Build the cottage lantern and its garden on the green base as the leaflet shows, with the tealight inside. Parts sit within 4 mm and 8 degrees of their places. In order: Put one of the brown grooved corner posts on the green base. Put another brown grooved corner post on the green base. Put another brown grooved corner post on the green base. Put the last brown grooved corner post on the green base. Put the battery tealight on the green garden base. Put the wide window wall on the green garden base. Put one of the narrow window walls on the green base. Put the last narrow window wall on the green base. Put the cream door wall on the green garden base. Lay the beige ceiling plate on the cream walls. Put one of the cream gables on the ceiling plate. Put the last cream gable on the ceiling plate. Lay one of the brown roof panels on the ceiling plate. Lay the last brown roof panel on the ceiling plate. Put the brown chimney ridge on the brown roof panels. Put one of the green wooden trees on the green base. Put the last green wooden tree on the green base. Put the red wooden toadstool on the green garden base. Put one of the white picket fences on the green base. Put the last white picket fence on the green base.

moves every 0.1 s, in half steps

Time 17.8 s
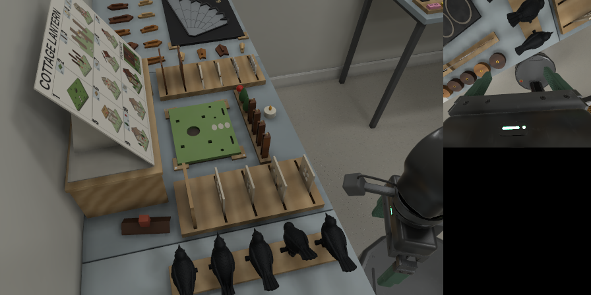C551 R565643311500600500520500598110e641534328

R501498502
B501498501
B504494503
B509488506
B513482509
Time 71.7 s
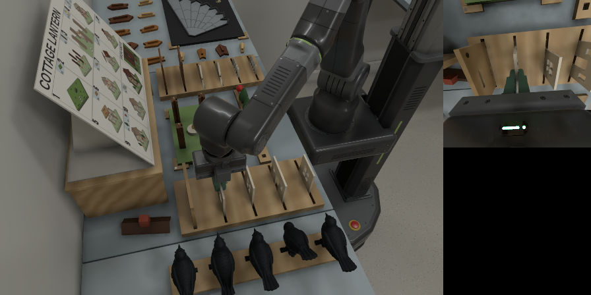C551 R496679364500600500597500522004e557574416

hold
R501488504
R501466504
R500442502
R500422502
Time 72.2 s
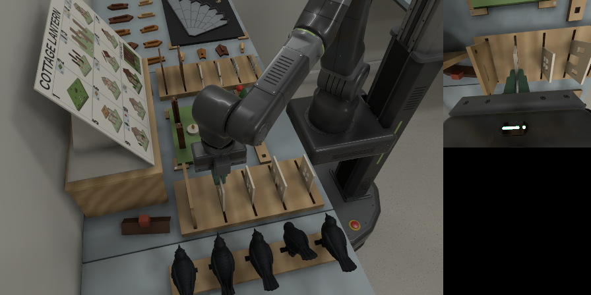C551 R496670364499600500597500523004e559573418

R498414511
R490410524
R476422545
R462442570
R454464590
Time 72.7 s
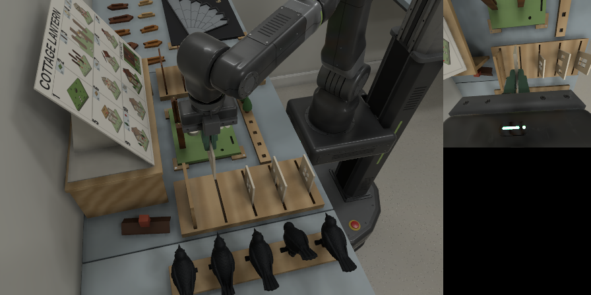C551 R490651375500600500597500523004e562569428

R448484601
R444496604500500500500
R442500604
R444500604
R446500602
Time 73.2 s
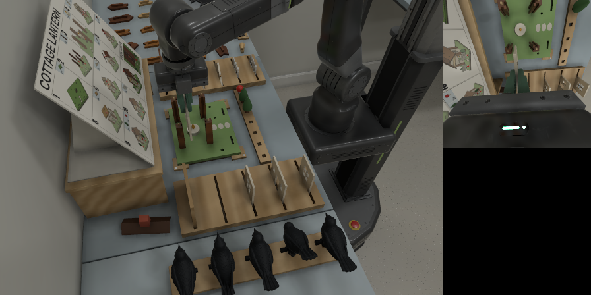C551 R475650404500600500597500523004e558568437

R452500592
R460500579
R470504558
R484514534
R494516513
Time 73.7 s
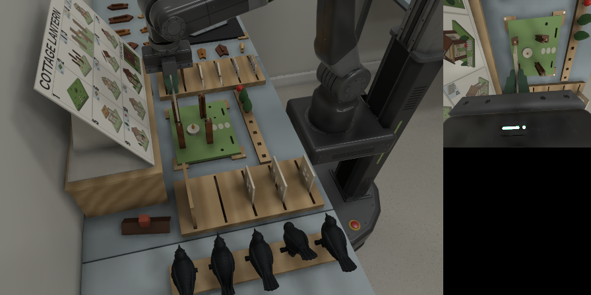C551 R466652419500600500597500522004e553569441

R499508504
hold
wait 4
R504500499
hold
hold
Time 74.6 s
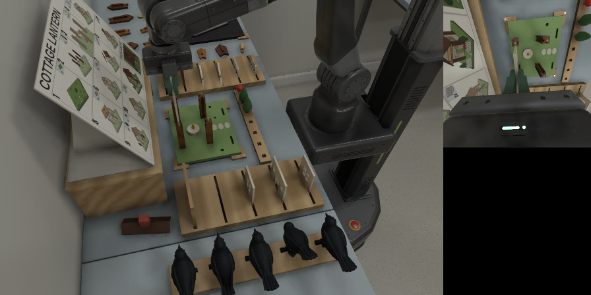C551 R466653419500600500597500523004e553569440

hold
R502500500
R502502500
R502506500
R502508502
R502510502
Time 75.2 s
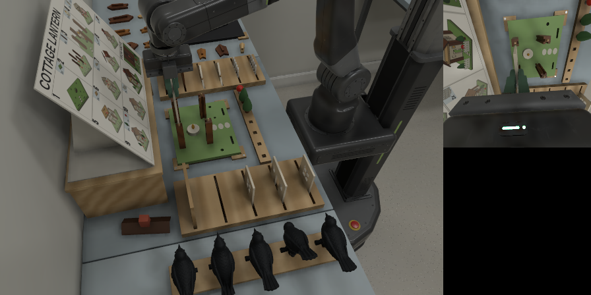C551 R466654419500600500597500523004e552569440

R502508502
hold
hold
R502518500
R502538500
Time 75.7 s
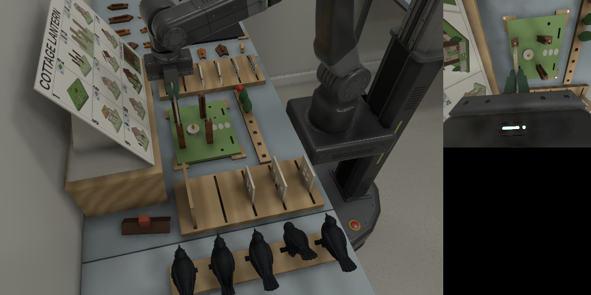C551 R466658419500600500597500523004e552569440

R502554502
R500560502
R502560502
R502552500
R502538500
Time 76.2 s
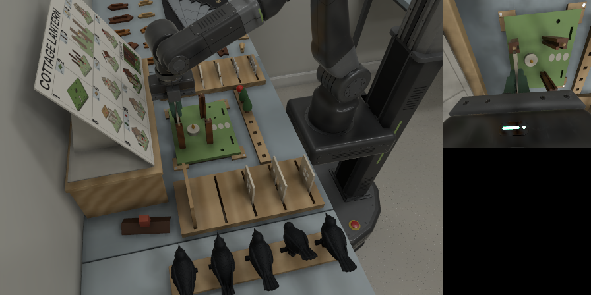C551 R466674419500600500597500523004e547572438

R502526502
R502512502
hold
hold
R502498502
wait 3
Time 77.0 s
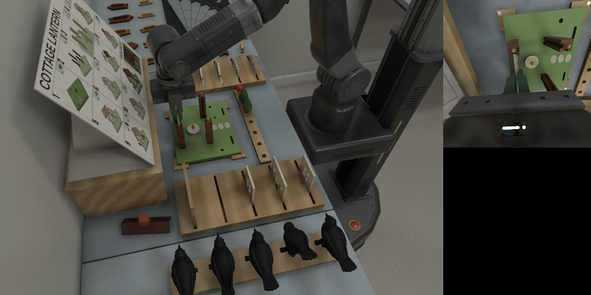C551 R466676419500600500597500523004e545572437

R502498500500500500516
hold
hold
hold
hold
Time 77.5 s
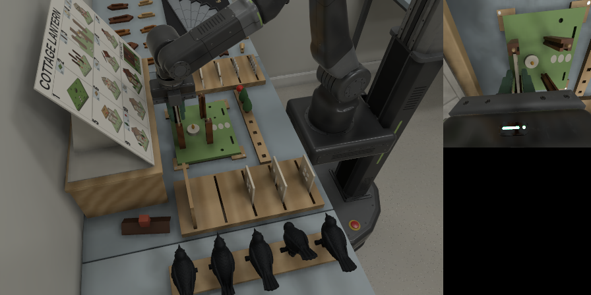C551 R466676419500600500597500523020e545572437

hold
R500492502
R500474502
R506456497
R514442487
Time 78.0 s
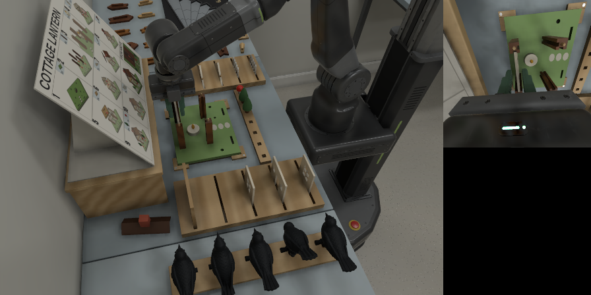C551 R466671419500600500597500523020e548571438

R529448472
R550468450
R568490430
R577498423
R581498420
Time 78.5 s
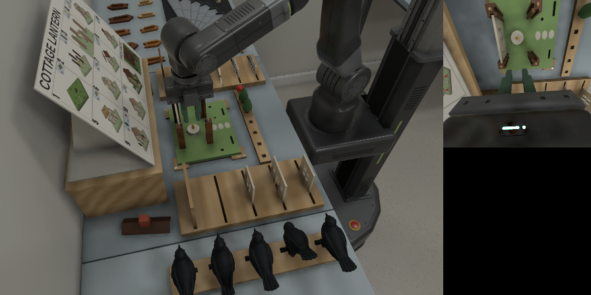C551 R480664404499600500597500523020e559567437

R580498418
R580500418
R579500420
R579500420
R577498421
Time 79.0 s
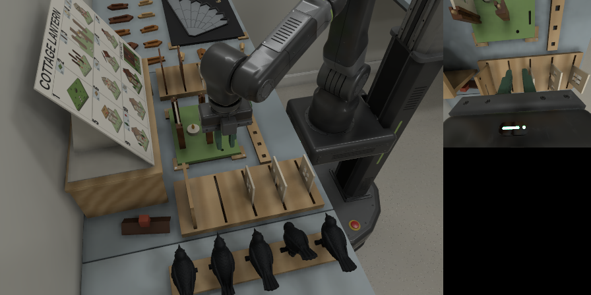C551 R502664382499600501597500523020e568566433

R570504428
R556516443
R538528462
R519532482
R507528495
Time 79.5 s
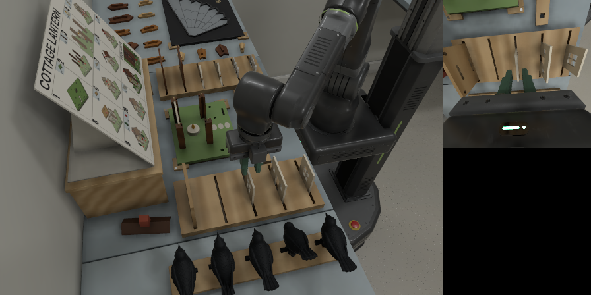C551 R515669368500600501597500522020e571567428

R502514500
hold
hold
hold
hold
R499498504
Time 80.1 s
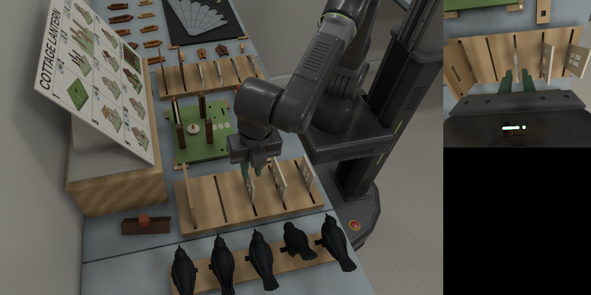C551 R515671368500600500597500523020e570567427

hold
hold
hold
R500516502
R500534502
R500538502
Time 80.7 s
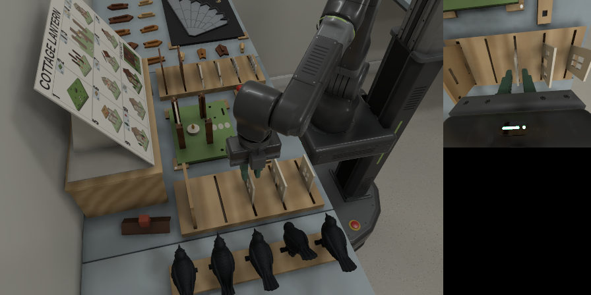C551 R515675368500600500597500523020e569568425

R500530500
R500516502
R500506502
R500500502
hold
R500498502500500500480
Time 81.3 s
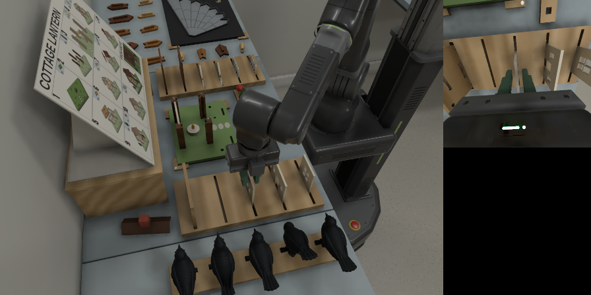C551 R515679368500600500597500523020e568569423

hold
hold
hold
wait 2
R500496502
R500476502
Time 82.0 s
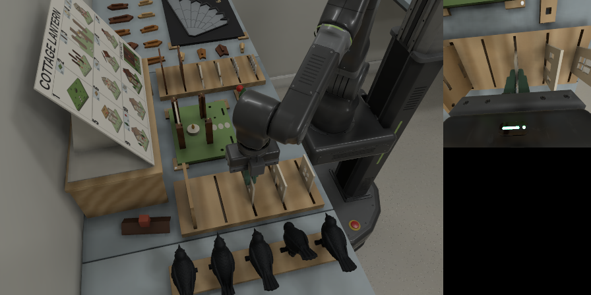C551 R514679368500600500597500523004e568569423

R500454502
R501430504
R499416506500498500500
R491410518500488500500
R480414534500478500500
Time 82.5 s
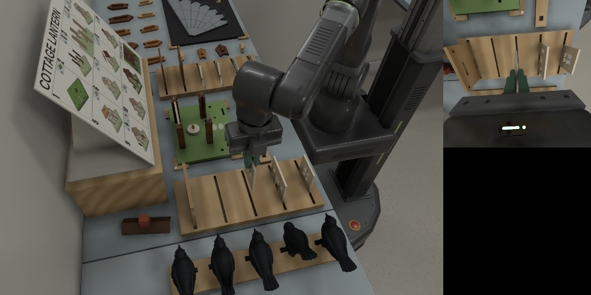C551 R514660369500600500596500526004e572566432

R464432560500462500500
R450456581500446500500
R440478595500438500500
R438492601502434500500
R436500604502430500500
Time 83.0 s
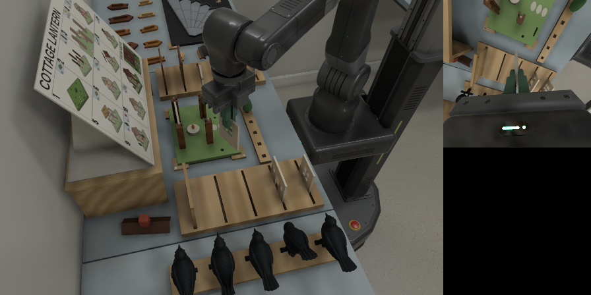C551 R500649391500600499572500569004e573564441

R436502604502430502500
R436500604500430502500
R436500604500430502500
R436500604502432502500
R439500599502434502500
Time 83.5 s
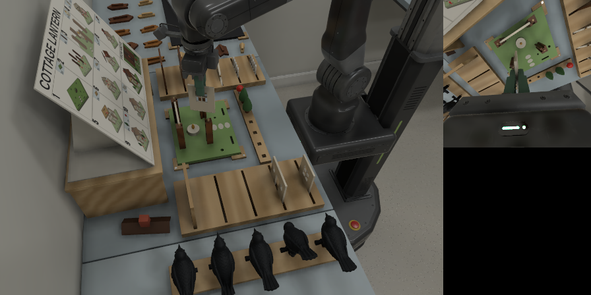C551 R483649419500600499515501599004e567564446

R447502585502442500500
R458504569502454500500
R474512544502470502500
R486520523500484502500
R496514509
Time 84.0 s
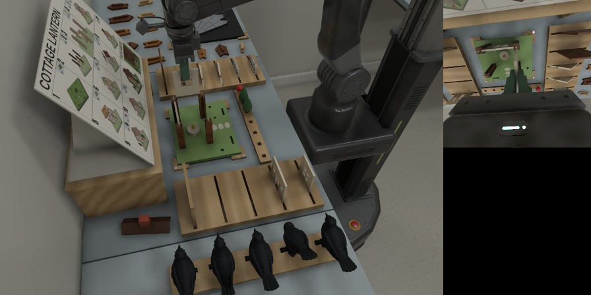C551 R473652434500600500478500598004e560565447

hold
R502500500
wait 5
R504498499
hold
R502500500
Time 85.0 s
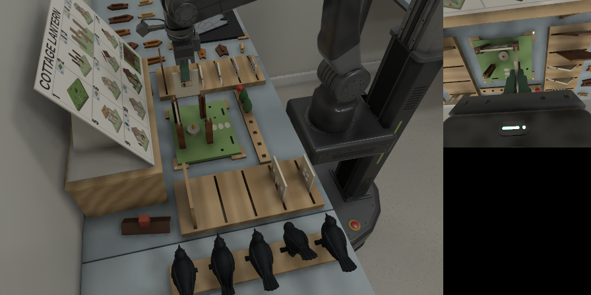C551 R473653435500600500478500597004e560566447

hold
hold
R502498500
R502500500
R502504500
R502508500
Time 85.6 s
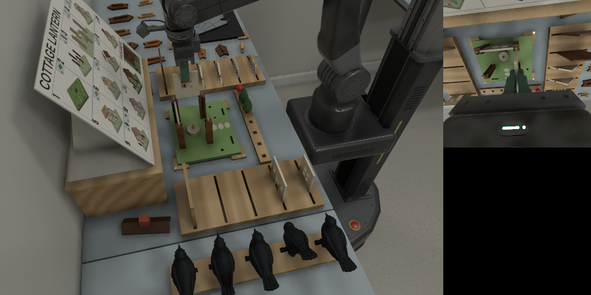C551 R473654434500600500478500597004e560566447

R500510500
R500510500
R502506502
hold
hold
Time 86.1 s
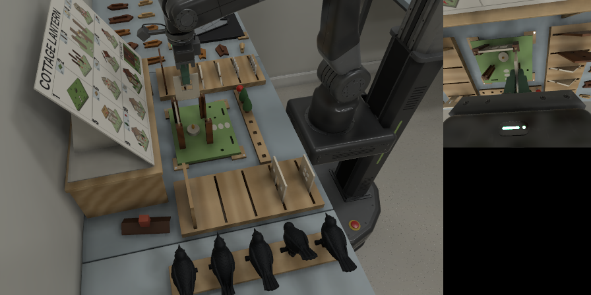C551 R473655434500600500478500597004e559566447

hold
R500518500
R502538500
R502554500
R502560500
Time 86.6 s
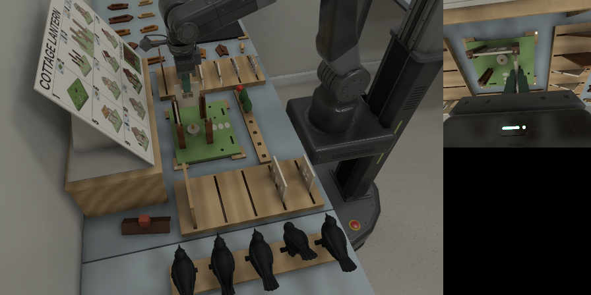C551 R473665434500600500478500597004e557567446

R502560502
R502552502
R502540500
R502526500
R502512500
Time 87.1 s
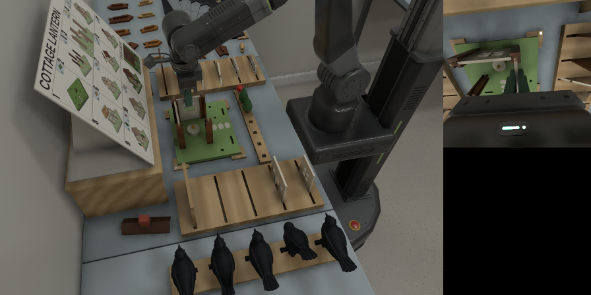C551 R473676434500600500478500597004e551569444

hold
hold
hold
R502502502500500500516
hold
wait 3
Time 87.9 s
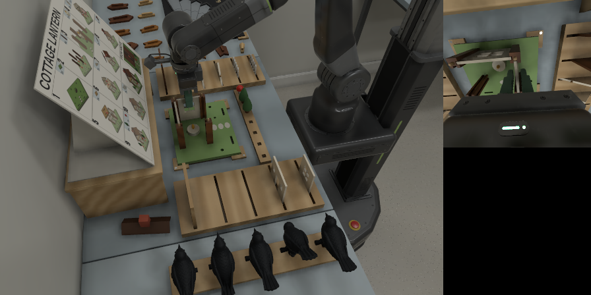C551 R473676434500600500478500597020e551569444

R500498500
R500494500
R502478500
R504458499
R513444493500506500500
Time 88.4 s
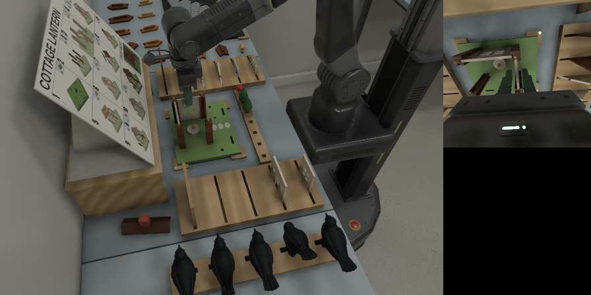C551 R473672434500600500478500597020e553568445

R527442481500514500500
R554462461500530500500
R577484445500544500500
R590496436500550500500
R593498434500552500500
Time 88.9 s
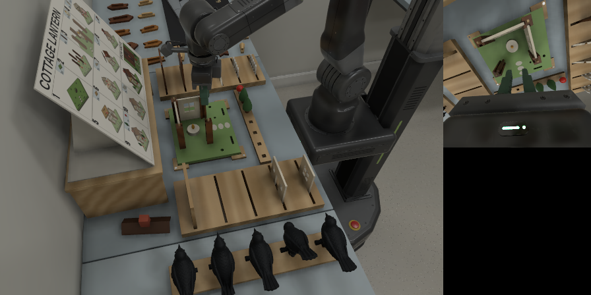C551 R488664423499600500508500600020e568564446

R595500433500554498500
R595500431498554498500
R593500432498554500500
R593500434500554500500
R595500431500552498500
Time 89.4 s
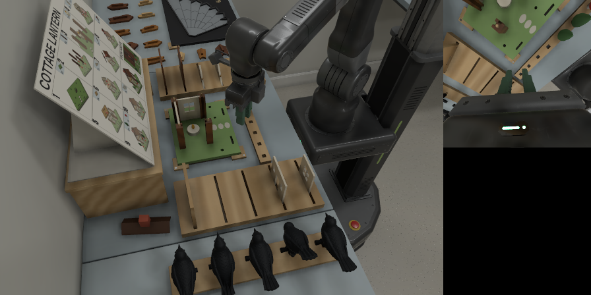C551 R514664404499600501556500583020e582562450

R595500431498552498500
R593500432498554498500
R593498432498554498500
R591500432498552498500
R588502437498550498500
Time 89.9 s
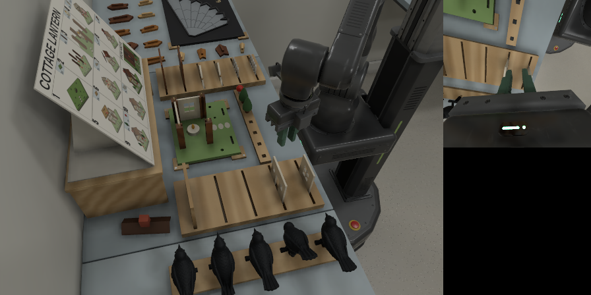C551 R539664385499600500589500546020e586562452

R572514448500542498500
R554526461500532498500
R530534476498518498500
R511530492498506500500
R502518500
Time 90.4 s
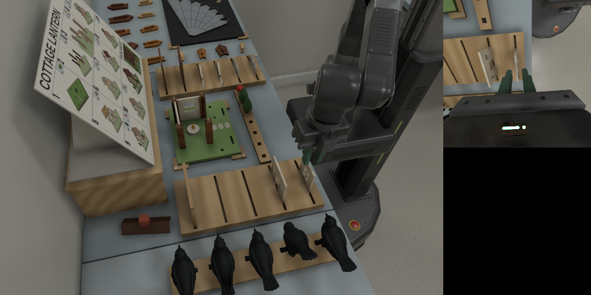C551 R551670376499600500597500523020e586562447

R500506500
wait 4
R498500502
hold
hold
hold
R498516502
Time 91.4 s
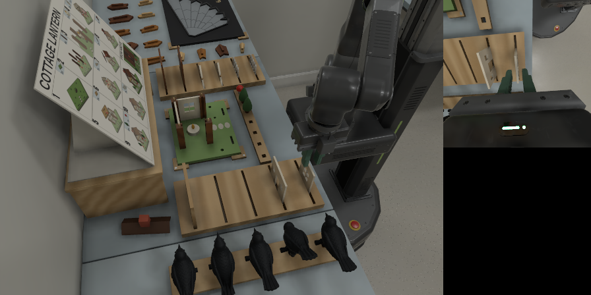C551 R551671376499600500597500523020e586562446

R498534502
R498538500
R498530502
R498516502
hold
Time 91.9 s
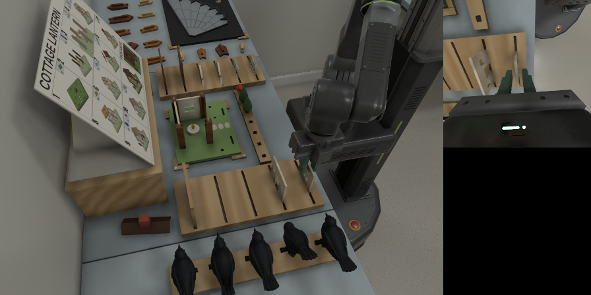C551 R551679376499600500597500523020e584563441

R500500502
hold
R500500500500502498480
hold
R500500502500500500500
hold
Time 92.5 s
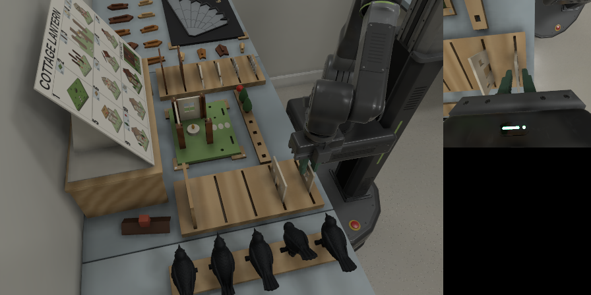C551 R551679376500600500597500522017e584563441

hold
hold
R498496500
R498476500
R500454502
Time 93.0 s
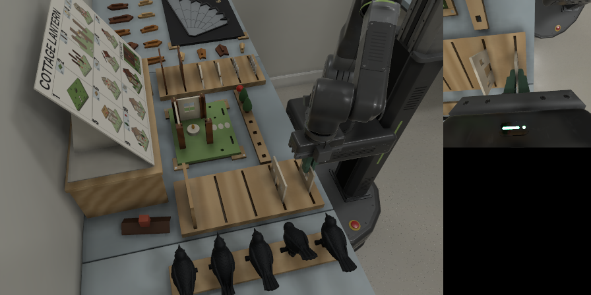C551 R551677376500600500597500522004e585562442

R498430502
R494416503500498500500
R483410509500488500500
R464414517500478500500
R436434528502462500500
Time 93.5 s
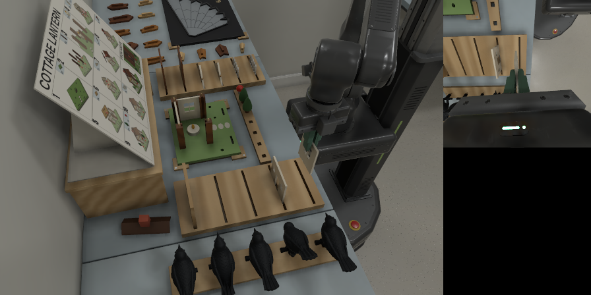C551 R547655378500600499595500531004e587561454

R414458539502446500500
R397480546500436500500
R390494551500432502500
R388500552502432502500
R388502552502430502500
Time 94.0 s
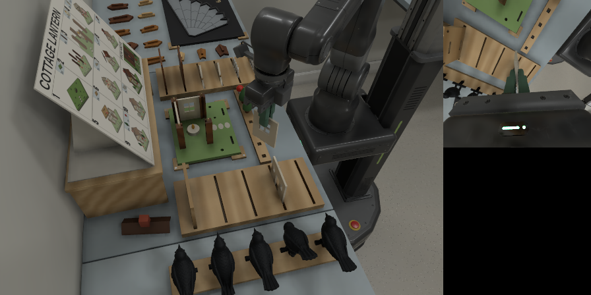C551 R520649390501600500563500578004e584562451

R387502550500430502500
R387502550500430502500
R390502551500432502500
R393502548500434502500
R408502542500442502500
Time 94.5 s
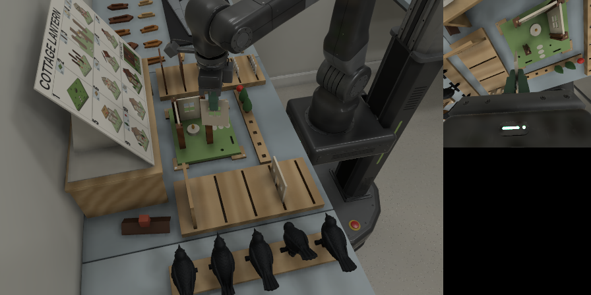C551 R490649404500600499503501600004e570564443

R425504534502452502500
R451514523502468502500
R476520511500484500500
R491514506
R498504502
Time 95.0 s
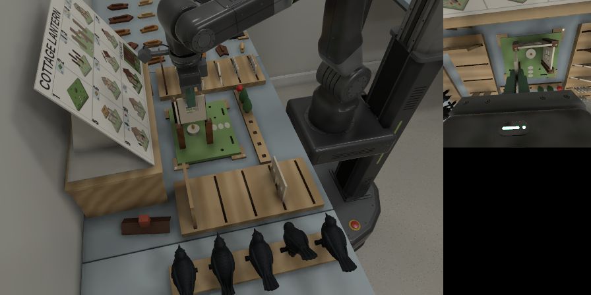C551 R478652409501600500478500597004e561566440

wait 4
R504500501
hold
hold
R502498500
hold
hold
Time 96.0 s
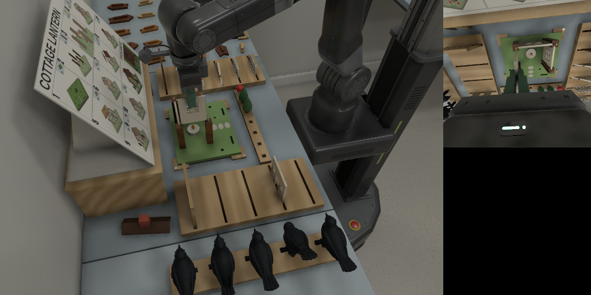C551 R479653409500600500478500598004e561566440

R502500502
R502504502
R500508502
R500510502
R500510502
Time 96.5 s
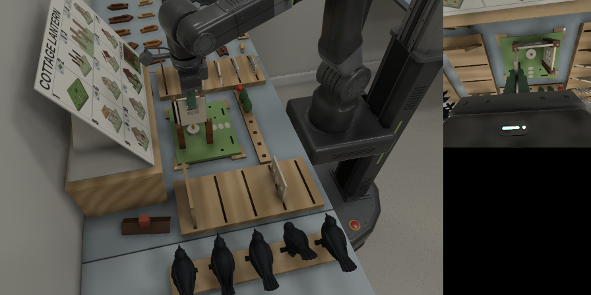C551 R479655409501600500478500598004e561566440

hold
R502502500
hold
hold
R502518502
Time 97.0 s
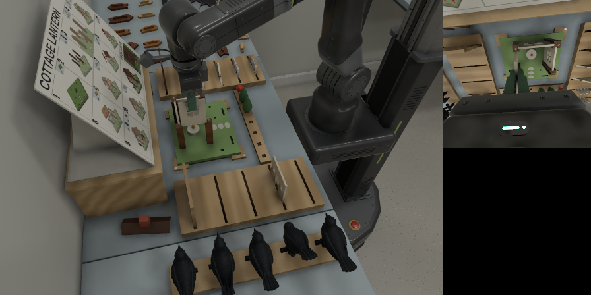C551 R479656409500600500478500598004e560566440

R502538502
R500554502
R500558502
R502558502
R502554500
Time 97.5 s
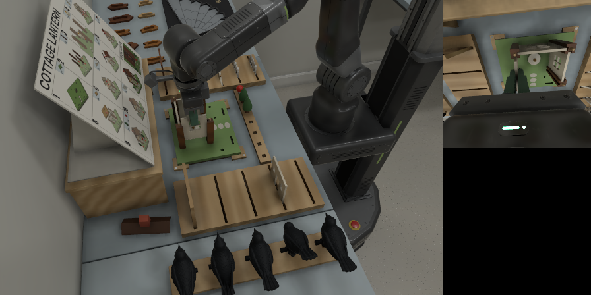C551 R479671409501600500478500598004e556568437

R500540500
R502526502
R502510502
hold
hold
R502500502500500502516
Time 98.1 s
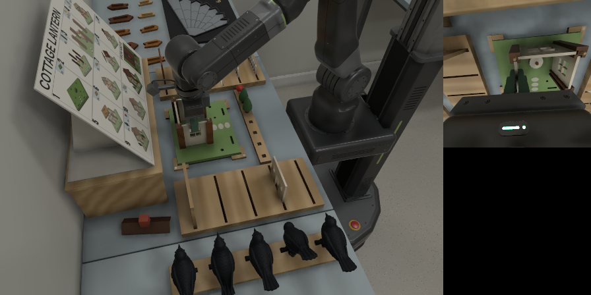C551 R479676409500600500478500598004e553569435

hold
hold
hold
hold
hold
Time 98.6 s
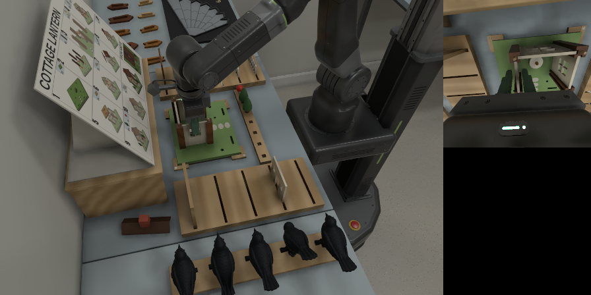C551 R479676409500600500478500598020e554569435

R500486500
R500464500
R511452496500506500500
R528454485500520500500
R549468468500540500500
